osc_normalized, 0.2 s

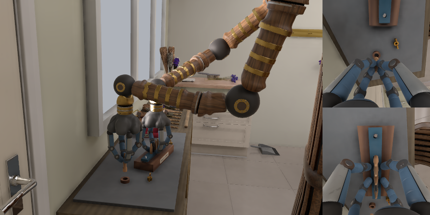R 611 27 71, 0 0 -100, -74 67 0, 47, tips 0 -33 176, 33 -3 177, -2 33 177, -33 1 177. L 621 273 114, 0 -1 -100, -67 -74 0, 7, tips 0 12 179, 13 0 179, 0 -15 179, -14 0 179. Base. Camera 67 1138 568, 41 -88 -24, -90 -43 3

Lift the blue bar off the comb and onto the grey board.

[-0.001, 0.001, 0.138, 0.000, 0.000, 0.000, 0.53, 0.000, -0.008, 0.007, 0.001, 0.035, -0.002, 0.030, -0.005, -0.003, -0.008, -0.027, 0.003, 0.000, -0.001, 0.066, 0.000, 0.000, 0.000, 1.00, 0.000, 0.008, 0.006, 0.008, 0.000, 0.007, 0.000, -0.001, 0.006, -0.007, 0.000, 0.007, 0.000, 0.000, 0.000]
